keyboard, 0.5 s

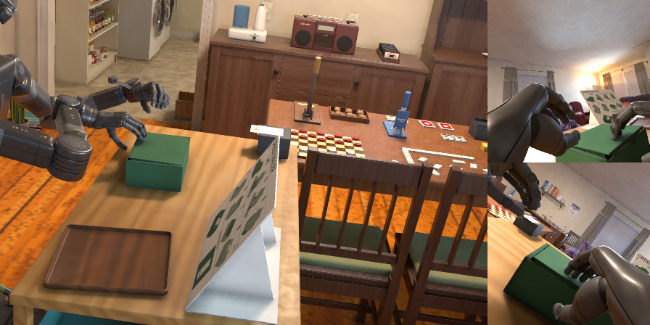R -259 699 1790, 58 80 13, 80 -60 8, 51, tips 15 14 125, 21 79 126, 4 81 125, -13 80 122, -27 82 109. L -226 629 1930, 22 40 -89, -55 80 22, 18, tips 15 -31 124, 21 -63 125, 4 -64 126, -13 -64 121, -27 -66 109. Base. Camera 779, 5 38 92, 99 -12 0

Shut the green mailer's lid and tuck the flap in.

R> a1 r8 x1 index 0 1 -1 middle 0 -1 0 L> a1 r1 w2
